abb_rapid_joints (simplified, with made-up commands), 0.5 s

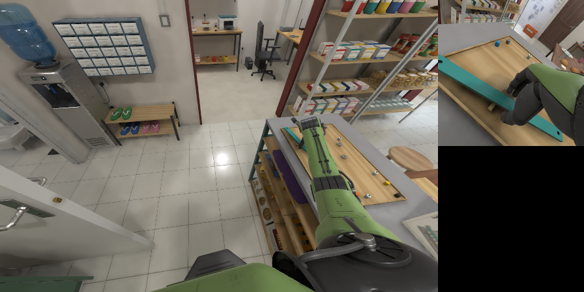R joints 33 39 60 -79 65, 544 -586 28, 6 0 -100, 14 -99 0, 41, tips 15 19 124, 23 75 126, 6 75 126, -10 40 67. Torso joints 730. Base. Camera 126 -17 623, 65 -14 -75, -21 -98 0
MoveAbsJ [32.7,38.7,60.3,-78.9,65.4], v10, fine, tool0;
g_MoveTo 41.2;
Set_thumb [15.0,18.6,124.3];
Set_index [23.1,74.7,125.6];
Set_middle [6.4,75.0,125.6];
Set_ring [-9.9,40.1,66.6];
Set_torso [729.6];
Set_base [0.0,0.0,0.0];

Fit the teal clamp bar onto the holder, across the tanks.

MoveAbsJ [32.6,38.6,60.1,-78.6,65.5], v10, fine, tool0;
g_MoveTo 32.0;
Set_thumb [15.0,24.6,124.3];
Set_index [23.4,74.2,125.2];
Set_middle [6.4,68.0,125.7];
Set_ring [-9.9,40.1,66.7];
